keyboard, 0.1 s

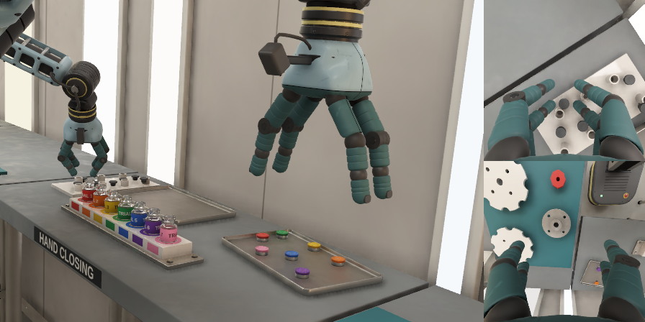R 85 118 597, 0 100 0, -70 0 71, 112, tips 19 -66 131, 19 66 131, -19 66 131, -19 -66 131. L -345 290 1366, -5 92 39, 99 0 12, 27, tips 19 22 131, 19 -21 131, -19 -22 131, -19 22 131. Base. Camera 332, 1 18 98, 100 -7 0

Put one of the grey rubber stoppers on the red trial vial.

L> f2
